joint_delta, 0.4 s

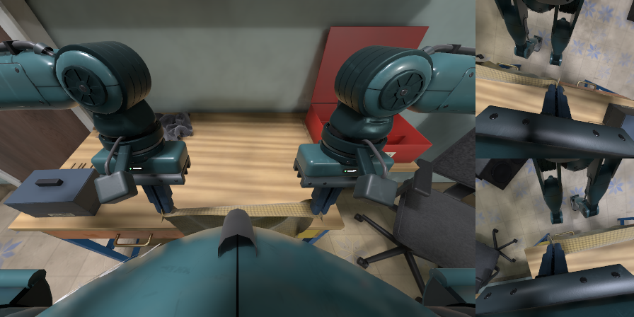R joints 102 48 -85 138 117 -93 91, 242 -147 1004, -20 -1 -98, -2 100 0, 2. L joints 102 44 -84 136 117 -92 94, 244 131 1007, -19 0 -98, -1 100 0, 2. Torso joints 363. Base. Head 0 49. Camera 107 0 1288, 66 0 -75, 0 -100 0

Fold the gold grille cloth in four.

R481499482477439501473499 L485499481476442496474498 B500500500
